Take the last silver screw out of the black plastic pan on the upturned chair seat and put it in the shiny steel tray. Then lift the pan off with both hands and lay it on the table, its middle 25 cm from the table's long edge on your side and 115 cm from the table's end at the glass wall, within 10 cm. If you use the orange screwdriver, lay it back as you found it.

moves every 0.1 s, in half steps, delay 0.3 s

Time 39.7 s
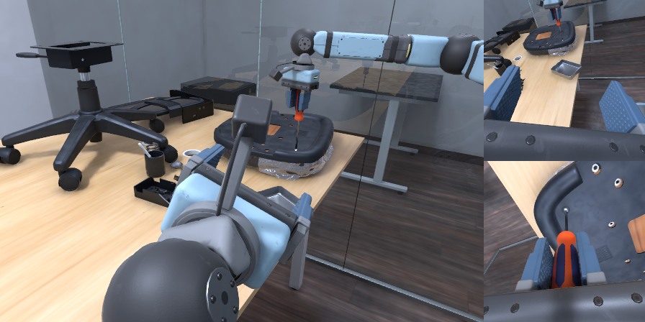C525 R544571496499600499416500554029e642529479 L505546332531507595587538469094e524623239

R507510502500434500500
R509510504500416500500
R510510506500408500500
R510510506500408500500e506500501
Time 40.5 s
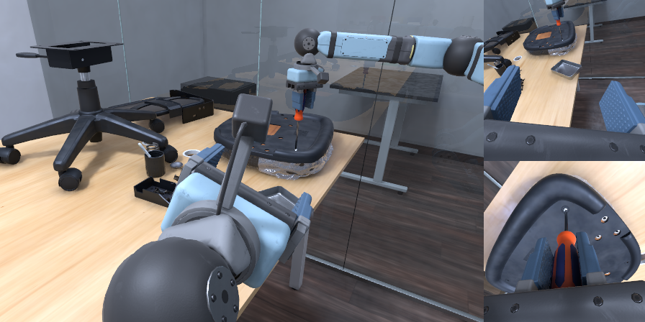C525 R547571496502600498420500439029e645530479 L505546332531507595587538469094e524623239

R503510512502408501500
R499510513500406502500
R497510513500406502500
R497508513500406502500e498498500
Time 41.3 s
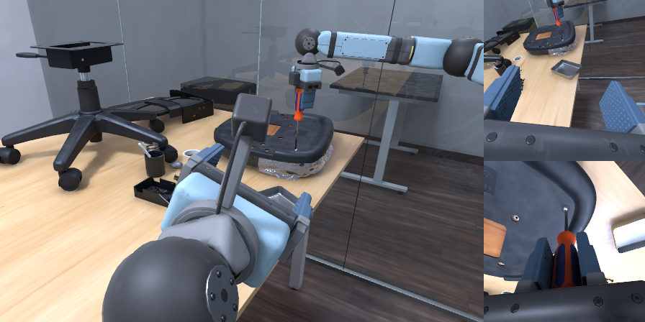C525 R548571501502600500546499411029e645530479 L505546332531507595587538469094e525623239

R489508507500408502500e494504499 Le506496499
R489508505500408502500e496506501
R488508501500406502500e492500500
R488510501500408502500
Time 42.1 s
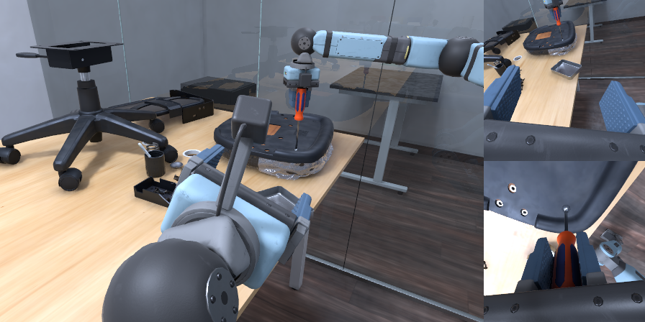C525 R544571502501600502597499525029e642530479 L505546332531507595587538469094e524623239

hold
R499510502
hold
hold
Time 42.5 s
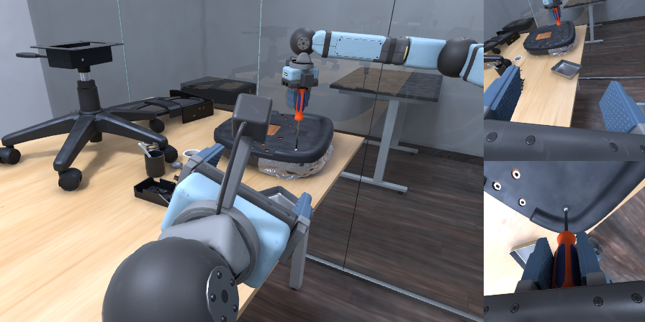C525 R544571502500600503593499537029e641531479 L505546332531507595587538469094e524623239

hold
R498502500
R499494502500504502500
R502490501499522502500
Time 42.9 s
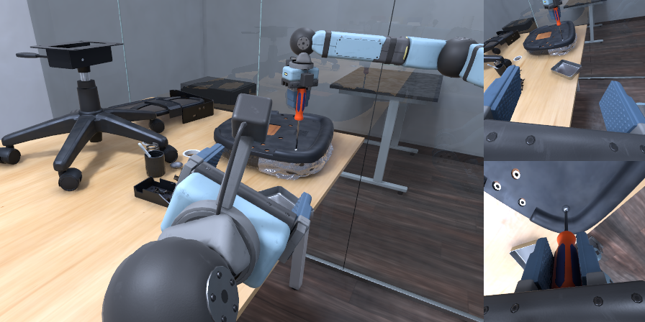C525 R544571502500600502593499537029e641531479 L505546332531507595587538469094e524623239

R506488501498544500500
R508492500500572500500e508494500
R511498502500594500500e506488501
R512500499500600500500
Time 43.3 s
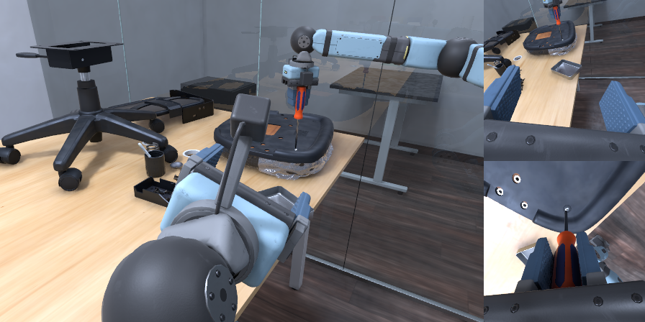C525 R545570502500600502598500520029e642531479 L505546332531507595587538469094e524623239

R511500495500602500500
R511500493500604500500
R508500492500604500500e504496501
R506500490500604500500e508496500
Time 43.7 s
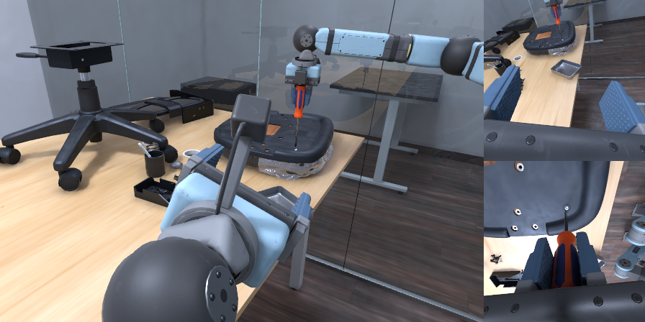C525 R547569502501600502586500448029e644530479 L505546332531507595587538469094e524623239

R505500488498604500500e506498501
R503502489498604500500e506502501
R500500490500604500500e500498500
R497500488500604500500e502500500
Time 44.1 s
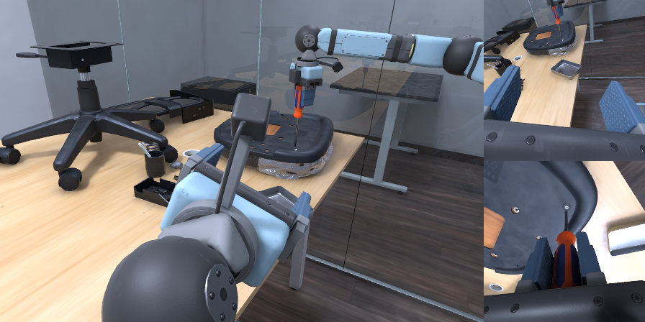C525 R548570500502600501523500403029e645529479 L505546332531507595587538469094e525623239

R495498489500602500500e502500500
R495500489500602500500e500498500
R493500489500604500500e496494499
R490500492500604500500
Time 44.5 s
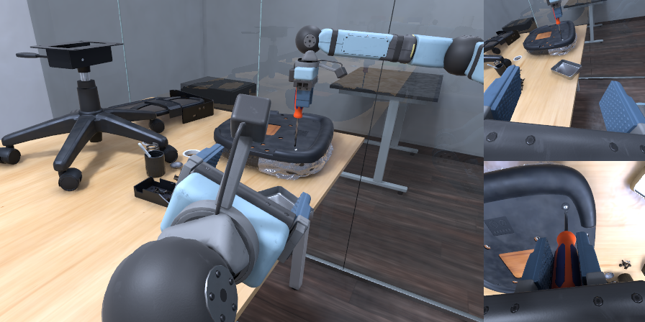C525 R548570498502600499446500416029e645529479 L505546332531507595587538469094e525623239

R489500497500604500500
R487500499500604502500
R487500499500604502500e494498499
R488500501500604500500e489492498
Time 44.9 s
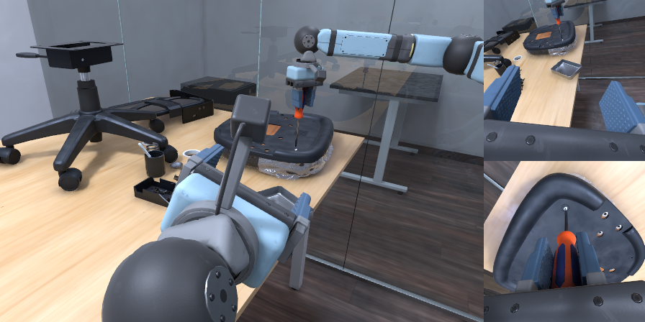C525 R546570496501600498402500479029e644529479 L505546332531507595587538469094e525623239

R489500505500604500500e491492498
R491500506500602500500e496500499
R492498508500600500500e496500499
R496500507500582500500e498496499
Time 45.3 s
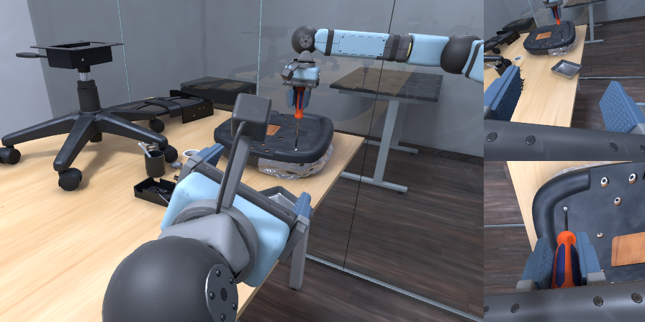C525 R543570496499600498417500555029e642528479 L505546332531507595587538469094e525623239

R497502505500558500500
R497500503500530500500
R499498502502510500500
hold
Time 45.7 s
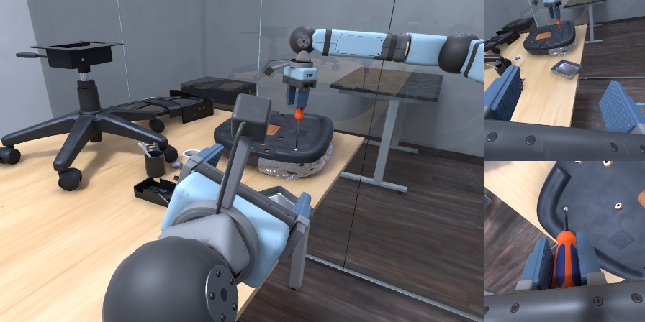C525 R542570498498600499464500593029e641528479 L505546332531507595587538469094e525623239

R501500498500500500500
hold
R500500500
R500504500
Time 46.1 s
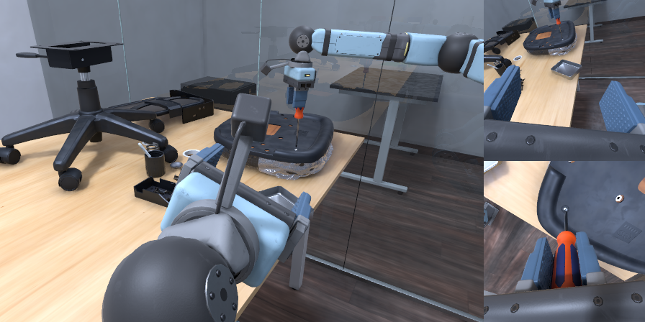C525 R542570498498600500469500595029e641528479 L505546332531507595587538469094e525623239

R500508500498500500500
R500510500
R500512500
hold
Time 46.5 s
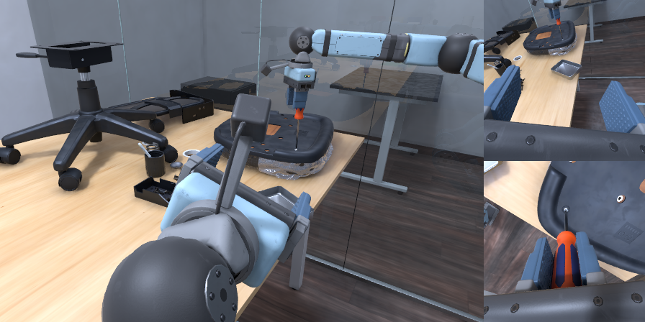C525 R542571498498600499469500595029e641528479 L505546332531507595587538469094e525623239

R500510500500496500500
R502510500498480500500
R503510497498458500500
R505510495500432500500e504502501
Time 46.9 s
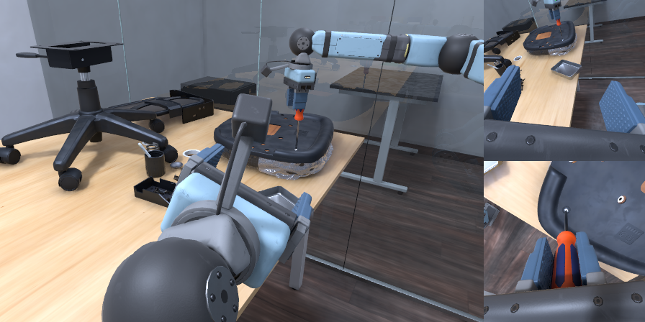C525 R542571498498600499468500595029e641529479 L505546332531507595587538469094e525623239

R507510494500412500500e504498501
R507510496500404500500
R509510496500402500500
R510510498500402502500
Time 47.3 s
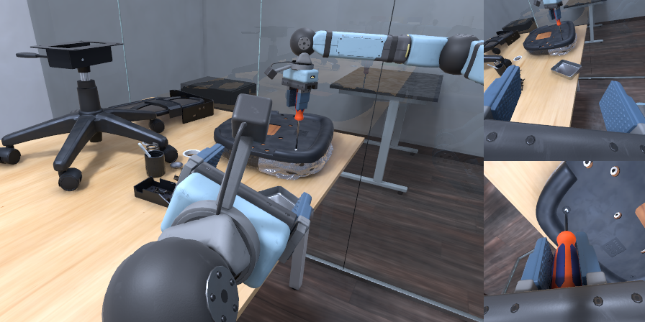C525 R543571496498600498428500570029e642529479 L505546332531507595587538469094e525623239

R511510502500402502500e511500502
R509510504500402500500
R509510504500402500500
R510510506500402502500
